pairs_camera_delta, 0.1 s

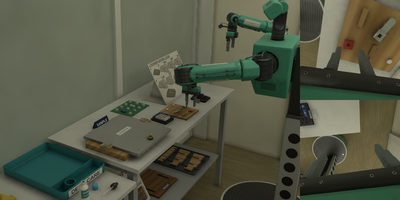R 571 -371 2718, -1 92 38, 46 -33 82, 110. L 260 25 2446, 0 92 39, -91 -16 38, 39. Base. Camera 1887, 0 -92 -38

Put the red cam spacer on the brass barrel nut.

R: position x=+0 y=+0 z=+0 | L: position x=+2 y=+19 z=+5 rotation rx=-0.1 ry=+0.5 rz=+0.1 | base forward=+0 left=+0 turn_left=+0.0
